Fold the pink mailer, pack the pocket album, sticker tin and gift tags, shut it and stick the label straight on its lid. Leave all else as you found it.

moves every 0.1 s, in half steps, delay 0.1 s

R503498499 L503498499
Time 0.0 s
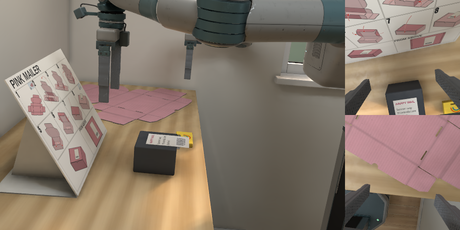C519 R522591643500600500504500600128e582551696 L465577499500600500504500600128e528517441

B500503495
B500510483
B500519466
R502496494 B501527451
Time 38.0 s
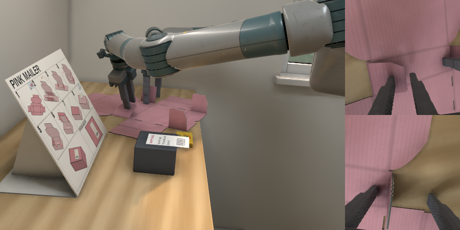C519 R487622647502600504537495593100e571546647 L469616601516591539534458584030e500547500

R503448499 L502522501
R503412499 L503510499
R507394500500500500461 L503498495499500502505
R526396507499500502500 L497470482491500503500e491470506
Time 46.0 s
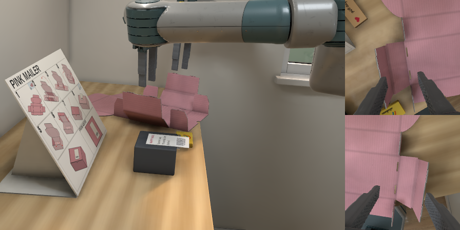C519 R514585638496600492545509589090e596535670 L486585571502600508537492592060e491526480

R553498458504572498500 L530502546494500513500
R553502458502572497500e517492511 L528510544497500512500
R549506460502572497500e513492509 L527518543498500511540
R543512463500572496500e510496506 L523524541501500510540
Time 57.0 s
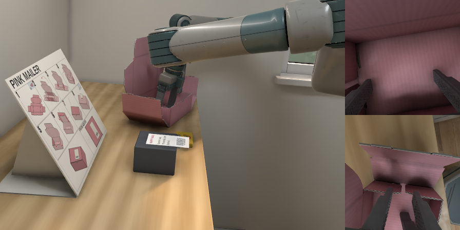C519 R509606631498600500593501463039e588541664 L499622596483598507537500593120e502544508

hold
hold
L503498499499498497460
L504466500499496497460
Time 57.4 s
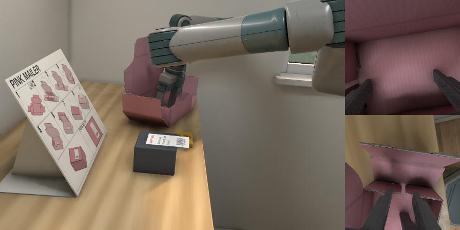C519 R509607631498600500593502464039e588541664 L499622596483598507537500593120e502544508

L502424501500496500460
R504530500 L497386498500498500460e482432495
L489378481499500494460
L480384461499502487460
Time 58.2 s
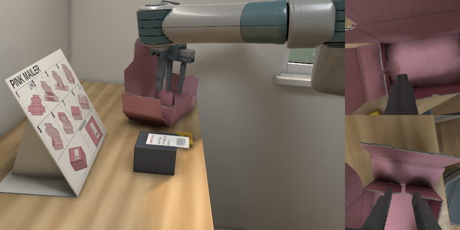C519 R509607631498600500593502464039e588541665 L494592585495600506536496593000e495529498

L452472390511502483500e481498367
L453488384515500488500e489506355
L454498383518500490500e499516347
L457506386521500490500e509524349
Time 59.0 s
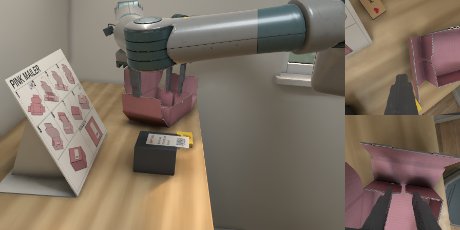C519 R509607631498600500593502464039e588540665 L479592549512595531534467588000e494534450

L513606539525500490500
L519588555
L524536563
L523488560499500502500e487494549
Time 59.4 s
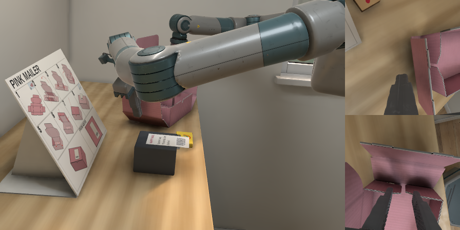C519 R509607631498600501593502464039e588540665 L481610555517589543532453583000e498548445

L523456560496500502500
L522452562493500503500
L527462569
L527474572494500501500
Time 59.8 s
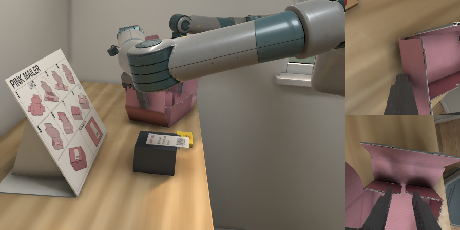C519 R509607631498600501593502464039e588540665 L485603565516590541533456584000e496546454

L525488568
L524496563
L520500553
L517500547
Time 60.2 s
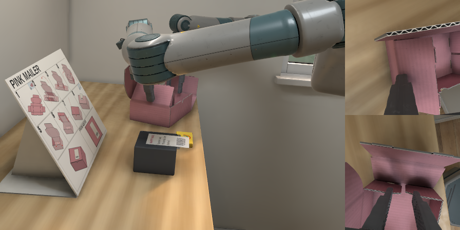C519 R509607631498600500593502464039e588540665 L490601577515591539533458585000e494545466

L515502540
L512508534
L508516524
L506526516e503510514
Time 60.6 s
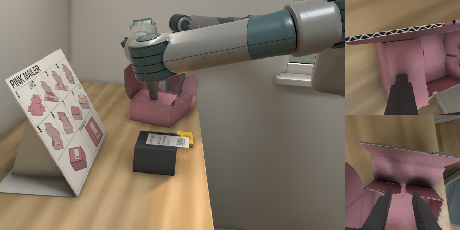C519 R509607631498600501593502464039e588540665 L492601583515591539533458585000e494545472

L503534509
L503536507
L505542508499500502500
L503544507494500501500
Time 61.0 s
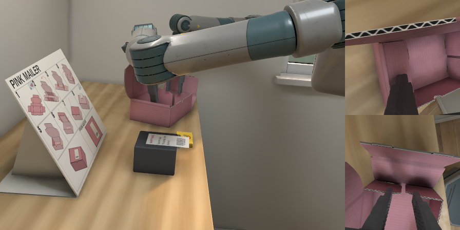C519 R509607631498600500593502464039e588540665 L492605584515591540533458584000e495547474

L502542504482500505500
L499536497469500511500
L497526491461500516500
L494520484458500518500
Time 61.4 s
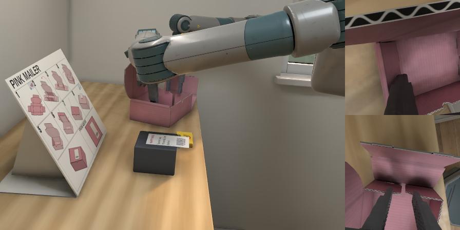C519 R509607631498600500593502464039e588540665 L493612585511595529535469589000e496547480

L491510480459498516500
L490504479460498515500
L491496480468500513500
L490494479475500510500
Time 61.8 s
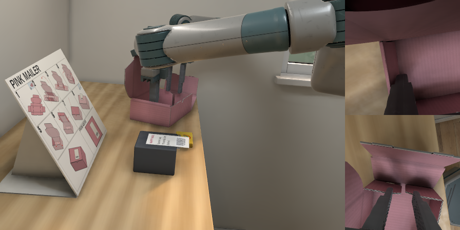C519 R509607631498600500593502464039e588540665 L492614583502600505536494593000e496542493

L490496479
L491500480e498488506
L490508482497500501500
L493514486500500500500
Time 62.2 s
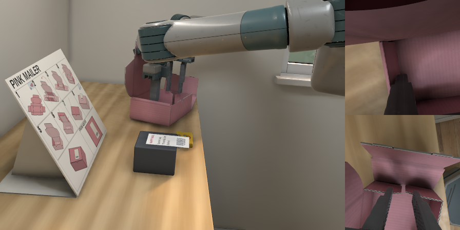C519 R509607631498600500594502465039e588540665 L492613581499600498536502593000e497539498

L495522490501500498500
L495524492503498499500
L495532492
L497542493
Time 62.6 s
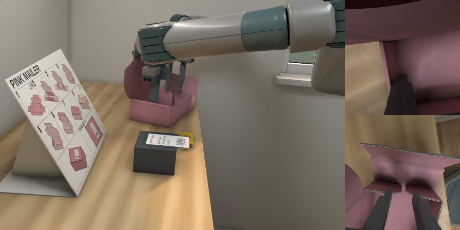C519 R509607631498600500594502465039e588541665 L491615581500600501536499593000e497540496

L495540492
L495526490498500499500
hold
hold
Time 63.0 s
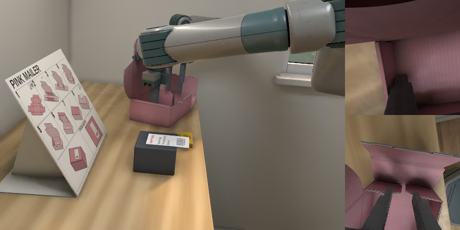C519 R509607631498600500594502465039e588541664 L492619581499600500536500593000e497542497

L495510492
hold
hold
L498504496492500502500
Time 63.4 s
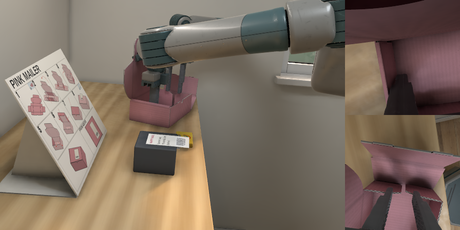C519 R509607631498600500594502465039e588541665 L492620581499600500536500593000e497543497

L498500499482500505500
L498498496476500508500
L495498492475500510500
L493498486
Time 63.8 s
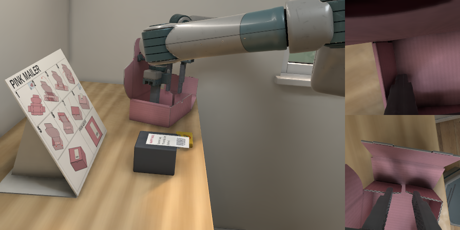C519 R509607631498600500593502465039e588541665 L491620581496599490536511593000e499541503

L492500483
L491500480
hold
L495502492500500500500
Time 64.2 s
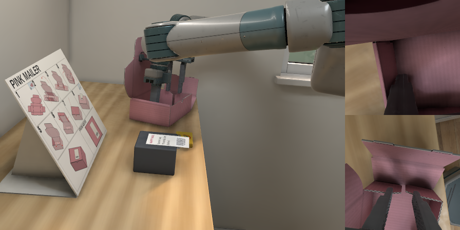C519 R509607631498600500593502465039e588541665 L491619580494599485536516592000e500540506

L499502502504500498500
L502500511509498497500
L507496519513498494500
L510492528519500493500
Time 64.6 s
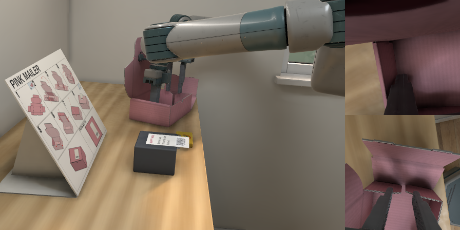C519 R509607631498600500593502464039e588541665 L491619581496599489535512593000e499541505

L512488534523500491500e495502482
L511484531522500492500
L509478527519500493500
L505474515
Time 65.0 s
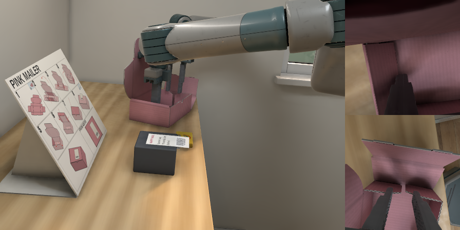C519 R509607631498600500593502465039e588540665 L493617586500600501536499593000e498541502

L500474500
L494482484
L492494476497500501500
L488502471493500503500
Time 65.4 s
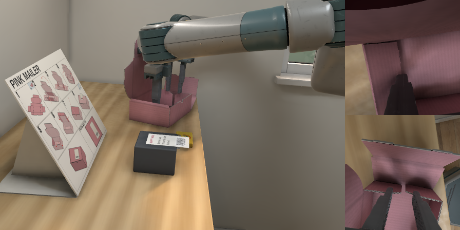C519 R509607631498600500593502465039e588540665 L493613586501600505536495593000e497540499

L488506471491500503500
L488504471494500501500
L490502475
L491498477494500501500
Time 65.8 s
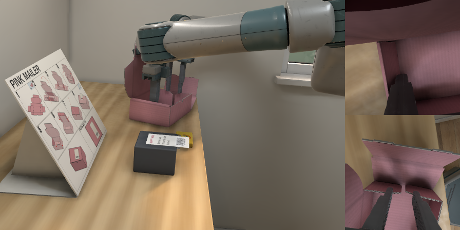C519 R509607631498600500593502464039e588540665 L492614582500600502536498593000e497540497

L490496479491500503500
L490498479488500504500
L491500480
L491508480497498501500
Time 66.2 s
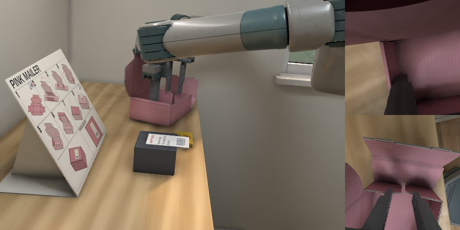C519 R509607631498600500593502464039e588540665 L491613581499600499536501593000e496539497

L492514483
L491522485501498498500
L491526487501500498500
L493532488
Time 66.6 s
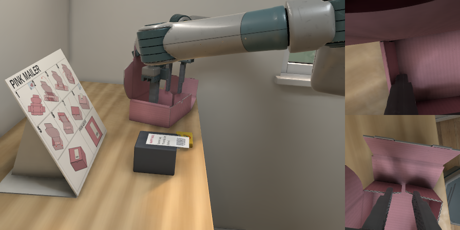C519 R509607630498600499593502465039e588540664 L491615580500600501536500593000e496540496

L493544488
L492544490
L493538488
hold
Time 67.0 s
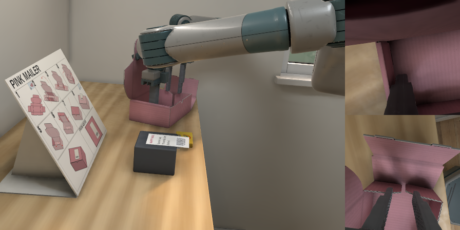C519 R509607631498600499593502464040e588541664 L491619581500600500536500593000e497542496

hold
hold
L496504495497500501500
L500500500493500503500
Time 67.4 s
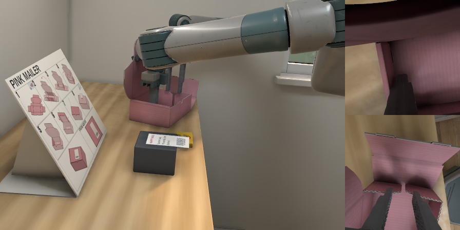C519 R509606631498600499593501464040e588540664 L491619581500600500536500593000e497543497

L498500499481500507500
L498500496475500510500e514478564
L498500496478500508500
L498498499490500505500
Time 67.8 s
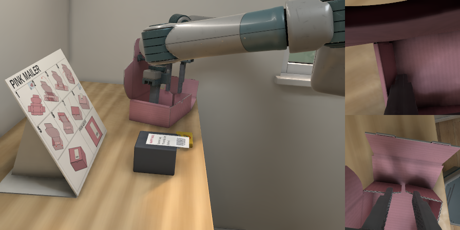C519 R509606631499600500593501464040e588540664 L491620580496599488536512593000e499541503

hold
hold
hold
L498502496
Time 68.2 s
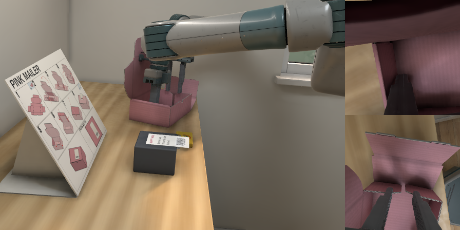C519 R509606631499600500593501464040e588540664 L491619580494599486536515592000e499539506

L497504493
L495504492
L497504491
hold
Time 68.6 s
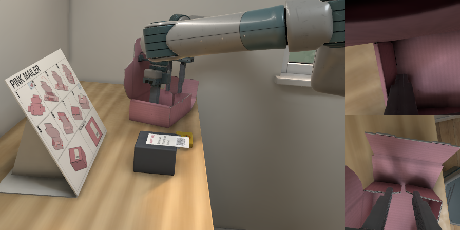C519 R509606631499600500593501464040e588540664 L491620580494599486536515592000e499540505

hold
hold
L497506493
L497510493
L497514493
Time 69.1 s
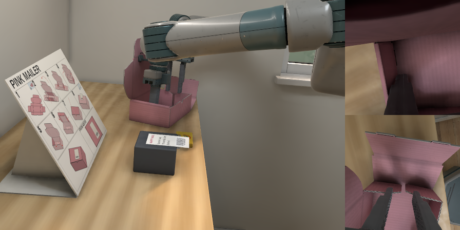C519 R509606631498600499593501464040e588540664 L491620579495599487536514592000e499540505

L497518493
hold
hold
hold
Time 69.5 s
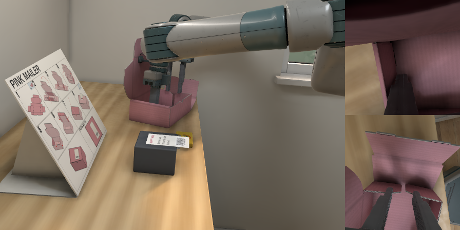C519 R509606631498600499593501464040e588540664 L491621580494599487536514592000e499540505

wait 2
L497512491
L496514488
L494520487
L494524487
L494524487
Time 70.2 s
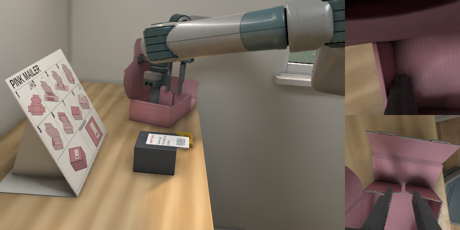C519 R509606631498600499593501464040e588540664 L491621579494599487536514592000e499541505

hold
hold
hold
R506530499502500497506 L497502491
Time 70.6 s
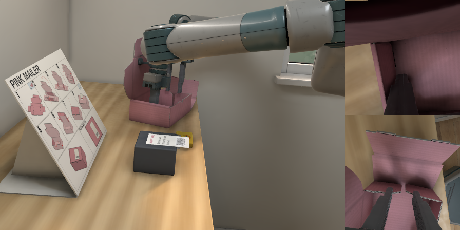C519 R509606631498600499593501464040e588541664 L491623580495599487536514592000e499542504

R503530495 L498490496
L502484501497500501500
L503480507500500500500
L506482513504500498500
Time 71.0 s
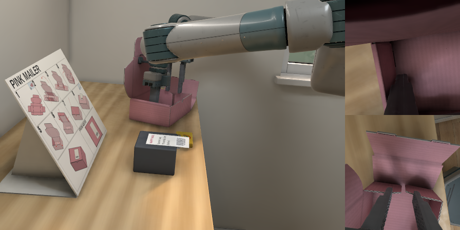C519 R509606631499600500593501464041e587540664 L491621580495599487536514592000e499541505

L506486516507500497500
L504492512507500497500
hold
hold
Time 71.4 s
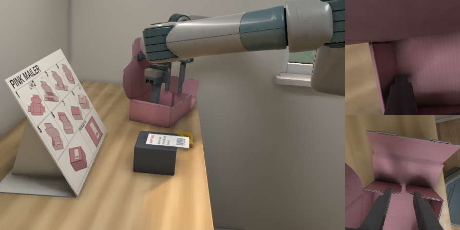C519 R509606630499600501593501464043e587540664 L492619582496599490536511593000e499540505

L500500500
hold
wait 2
L499502502
R506532499 L499504502
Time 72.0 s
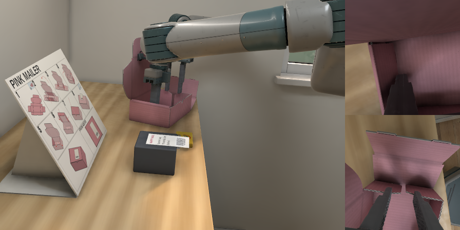C519 R509606630499600500593501464043e587540664 L492619582496599491536510593000e499540505

hold
hold
L497502501
hold
hold
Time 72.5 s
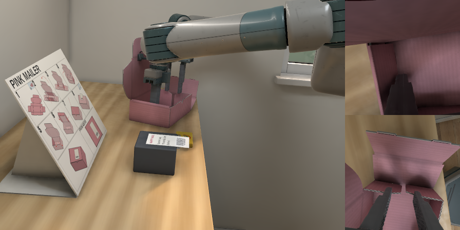C519 R509606630499600500593502464043e587540664 L492619583496599490536510593000e499541505

hold
L504496512512500496500
L508490524522500492500
L509484530524500492500
L507478526519500493500
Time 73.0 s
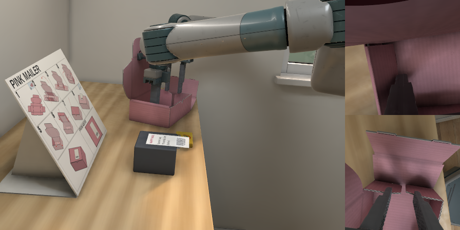C519 R509606630499600500593501464043e587540664 L492619585498600496536504593000e499541503

L503474514512500496500
L500472500
L494482484500500500500
L490494475496500500500
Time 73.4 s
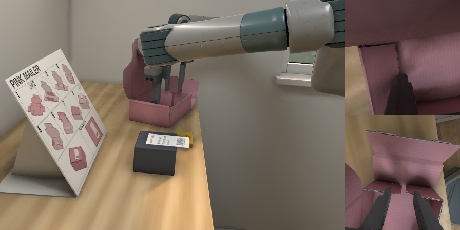C519 R509606630498600500593502464043e587540664 L493614588501600505536495593000e498541500

L488504471492500502500e495490492
L486506470491500503500
L488504471
L490502475494500501500
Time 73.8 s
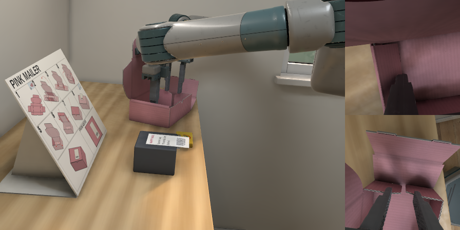C519 R509606630498600500593502464043e587540664 L492614584500600502536498593000e497540498

L491498477494500501500
L493498481492500502500
L494498484
hold
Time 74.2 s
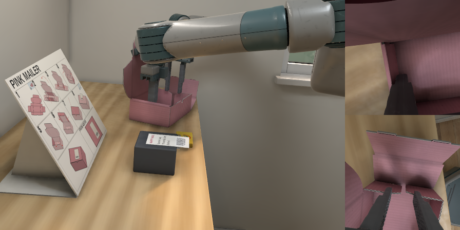C519 R509606630498600500593502464043e587540664 L490614581500600500536500593000e496539496

L494500487
hold
hold
hold
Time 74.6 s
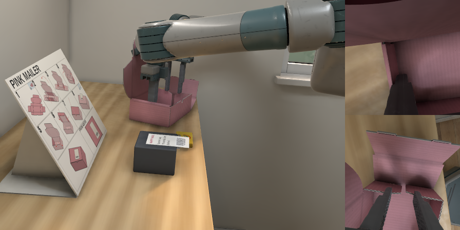C519 R509606630498600500593502464043e587540664 L490614580499600499536502593000e496539496

hold
hold
hold
hold
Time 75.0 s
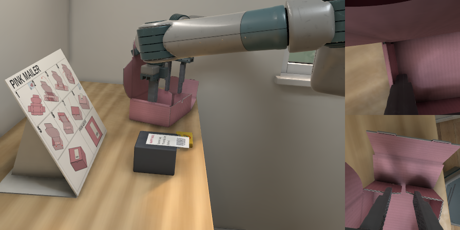C519 R509606630498600500593502464043e587540664 L490614580499600499536502593000e496539496

hold
hold
hold
hold
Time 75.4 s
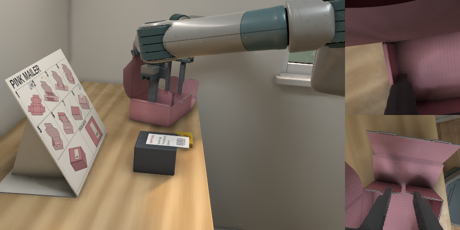C519 R509606630498600500593502464043e587540664 L490614580499600499536502593000e496539496

hold
hold
L495498490491500503500
L495500490487500506500
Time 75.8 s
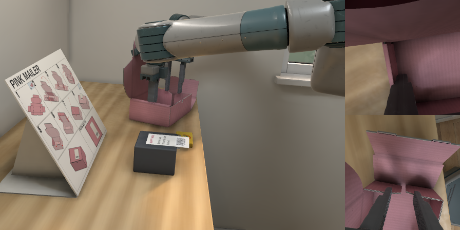C519 R509606630498600500593502464043e587540664 L490614580499600498536502593000e496539496

L495502492487500506500
L495506492
hold
hold
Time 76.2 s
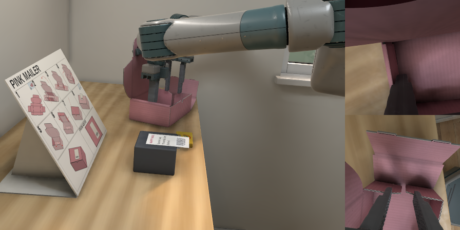C519 R509606630498600500593502464043e587540664 L490614580497600493536507593000e497538500

hold
hold
L495508492
L497514493500500500500
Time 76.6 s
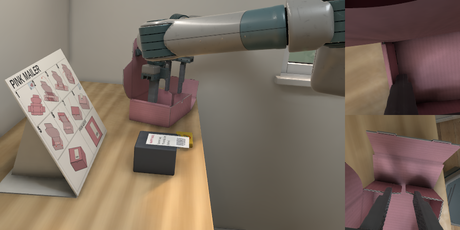C519 R509606630498600500593502464043e587540664 L490615580497600493536507593000e497538500

L497520493
L497524493503500499500
L497528493
L497530493501498498500
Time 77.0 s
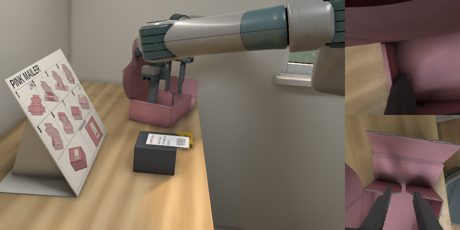C519 R509606630498600500593502464043e587540664 L490615580497600495536506593000e497539499

hold
L495526492
L495520492500500500500
L493512488
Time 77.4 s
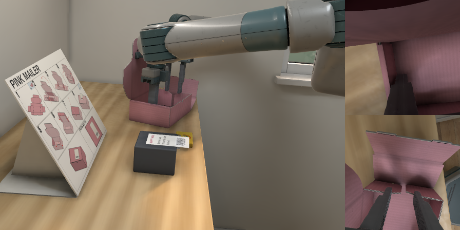C519 R509606630498600500593502464043e587541664 L491618580498600495536505593000e498541500

hold
R507528500 L495508492
R507512500 L501504503503500499500
R507490500499500497460 L507500514506498499500
